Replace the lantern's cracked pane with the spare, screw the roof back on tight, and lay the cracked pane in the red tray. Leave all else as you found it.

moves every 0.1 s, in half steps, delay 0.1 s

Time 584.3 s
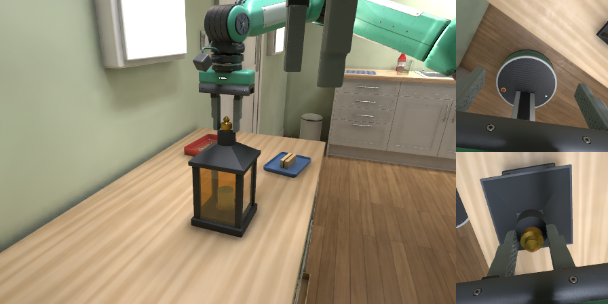C522 R499556408500600500406500533036e567485470 L521517328500600499493501600110e568474249

R503496500
R503496500500486500500
R503498500500464500500
R501498498500436500500
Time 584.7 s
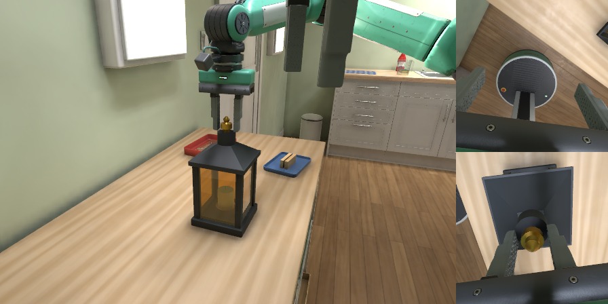C522 R499556408500600500405500530036e567485470 L521517328500600499493501600110e568474249

R503498500500412500500e494514500
R503498500500398500500
R503498500500394500500e493514499
R501498498500394500500
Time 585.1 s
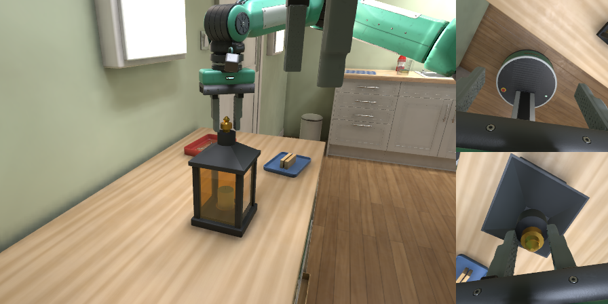C522 R499556408500600500407500463036e566488471 L521517328500600499494501600110e568474249

R501498498500394500500
R504500498500392500500e494512498
R504498498500392500500
R503496497500392500500
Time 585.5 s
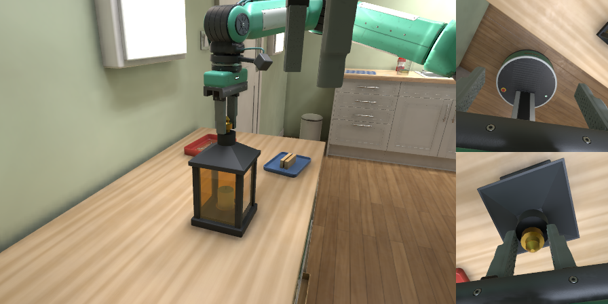C522 R499556408500600500460500408036e566491472 L521517328500600499493501600110e568474249

R501498498500394500500e491514495
R503498500500394500500
R503496500500392500500
R503498500500392500500e491512495
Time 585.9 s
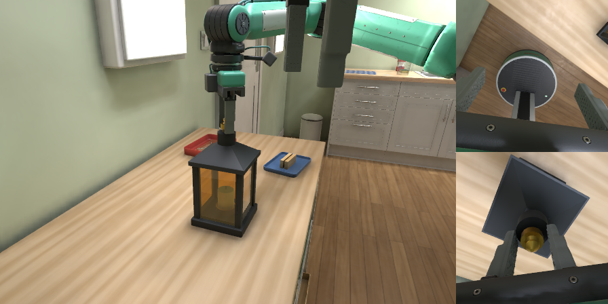C522 R499556408500600500536500407036e566493473 L521517328500600499493501600110e568474249

R501500498500392500500
R503498497500392500500
R504498498500394500500e494512498
R504498498500394500500
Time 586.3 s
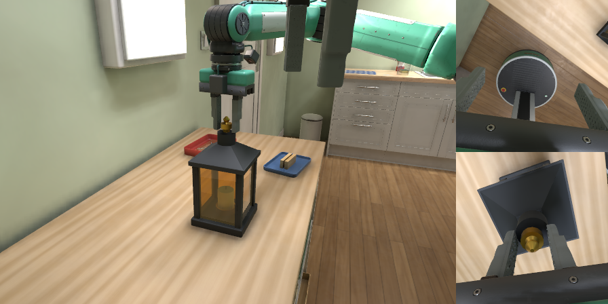C522 R499556408500600500592500460036e565496474 L521517328500600499494501600110e568474249

R503498497500392500500
R501498498500392500500e494508495
R501498498500394500500
R504498498500394500500
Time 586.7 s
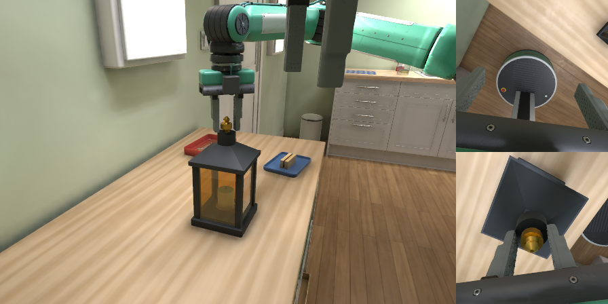C522 R499556408500600500593500536036e565498474 L521517328500600499493501600110e568474249

R504498498500392500500e494508495
R503498500500392500500
R501496498500392500500
R501498498500392500500e496512499
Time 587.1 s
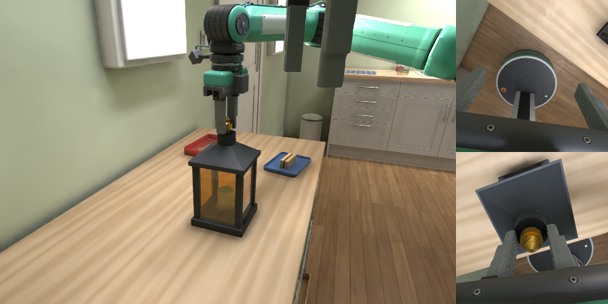C522 R499556408500600500541499591036e565500474 L521517328500600499493501600110e568474249

R501498498500394500500
R503498497500408500500e497506497
R504498498500428500500
R504498498500454500500
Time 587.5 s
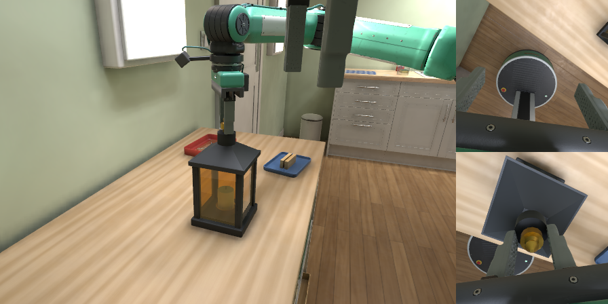C522 R499556408500600501477499597036e564502474 L521517328500600499494501600110e568474249

hold
R501498498500496500500
hold
R501498498500500500482
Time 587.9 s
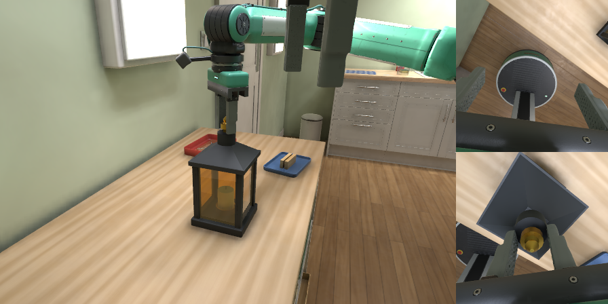C522 R499556408500600501458499591036e564502474 L521517328500600499493501600110e568474249

R504498498
hold
hold
hold
R504496498500514500500
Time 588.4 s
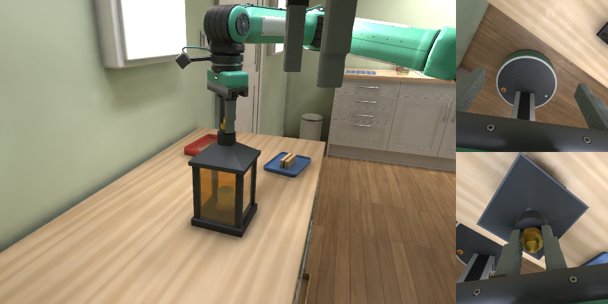C522 R499556408500600501458500591024e564502474 L521517328500600499494501600110e568474249

R504496498500536500490e497494495
R504496498500562500500
R504496498500588500500
R504496498502604501500e498494496
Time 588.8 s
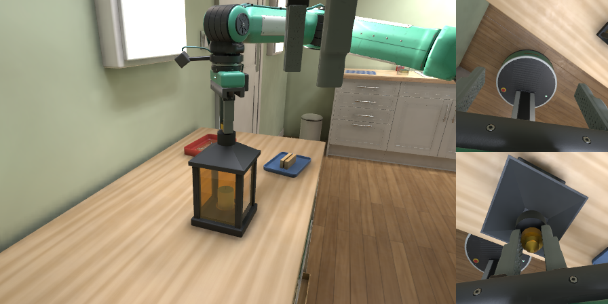C522 R499556408500600500481500598024e564501474 L521517328500600499494501600110e568474249

R504496498502608501500
R504496498502608501500e498486493
R504496498502608501500
R503496500502608501500
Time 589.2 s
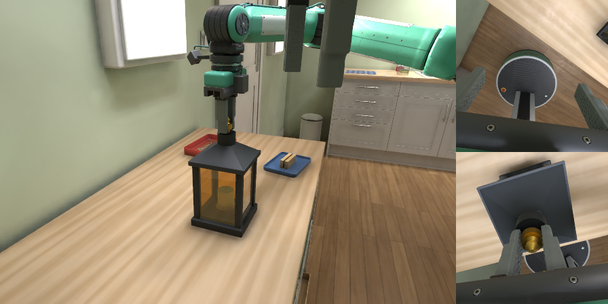C522 R499556408500600500554500584023e565500474 L521517328500600499494501600110e568474249

R503496500502608501500e498494496
R503496500502608501500
R504496498502608501500e497488492
R504496498502608501500
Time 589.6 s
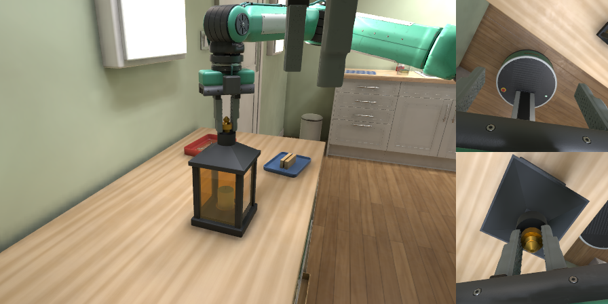C522 R499556408500600500598500521023e565498474 L521517328500600499493501600110e568474249

R503496500502606501500e497488492
R503496500502606501500
R503496500502608501500e497488492
R503496500502608501500
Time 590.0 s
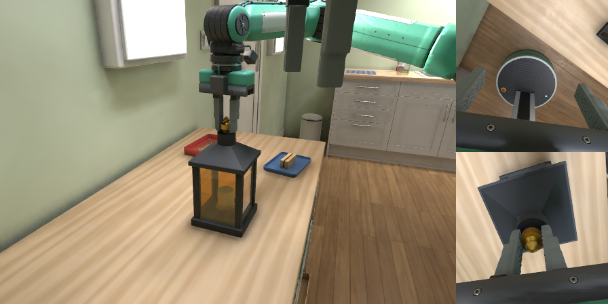C522 R499556408500600500585500447023e565496474 L521517328500600499494501600110e568474249

R503496500502606501500e497488492
R503496500502606501500
R503496500502608501500e496484489
R503496500503608500500
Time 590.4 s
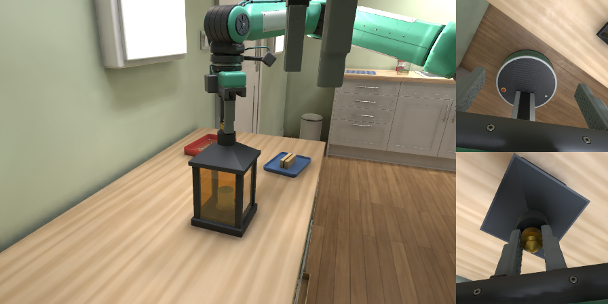C522 R499556408500600500523500403023e566494473 L521517328500600499494501600110e568474249

R503496500503608500500
R503496500502608501500e497490492
R503496500502608501500
R503496500502606501500e496484489
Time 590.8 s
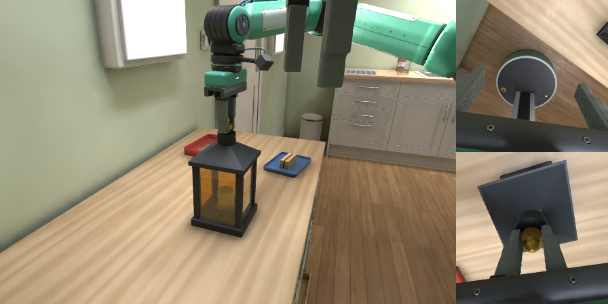C522 R499556408500600500447500415023e566491473 L521517328500600499493501600110e568474249

R503496500502606501500
R503496500502608501500e496482486
R503496500502608501500
R503496500502594501500
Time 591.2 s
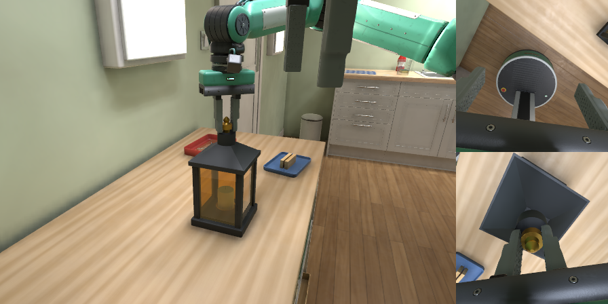C522 R499556408500600500403500477023e566488471 L521517328500600499493501600110e568474249

R503496500502572501500e496488489
R503496500502544501500
R503496500502520501500
hold
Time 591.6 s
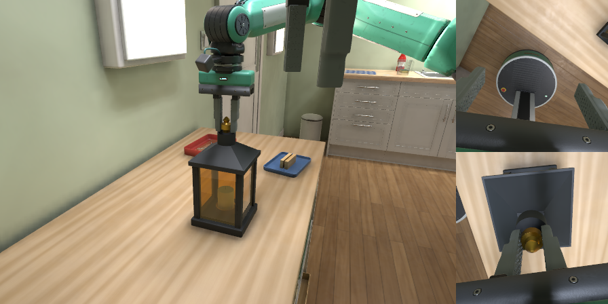C522 R499556408500600500405500530023e567486471 L521517328500600499494501600110e568474249

hold
R503496500502498501513
hold
hold
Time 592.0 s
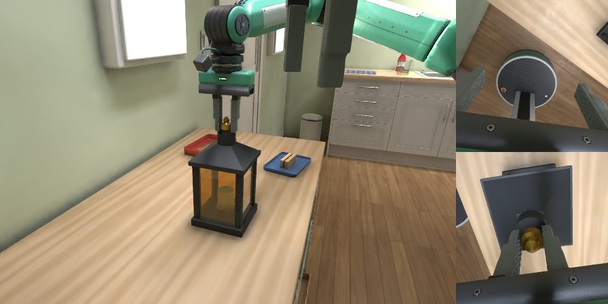C522 R499556408500600500405500532035e567485471 L521517328500600499494501600110e568474249

R503498497500500500500
R503500497500496500500
R501498498501476498500
R503498500501452498500
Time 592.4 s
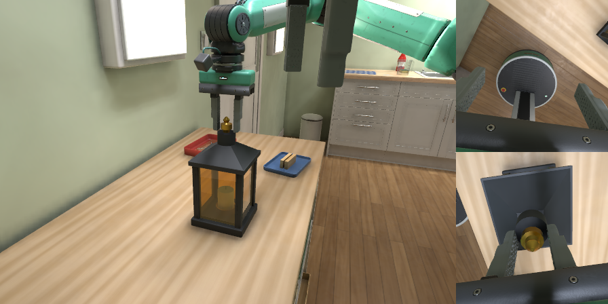C522 R499556408500600500405500532036e567485471 L521517328500600499494501600110e568474249

R503498500500424500500e494512500
R503498500500404500500
R501498498500396500500
R503500497500394500500e493518499
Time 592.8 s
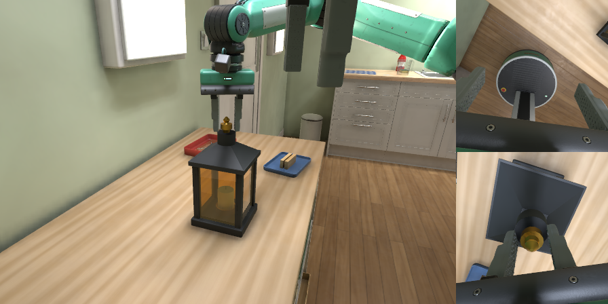C522 R499556408500600501402500481036e566488471 L521517328500600499494501600110e568474249

R503498500500392500500
R504496498500392500500e494512498
R504498498501394498500
R503496497500394500500
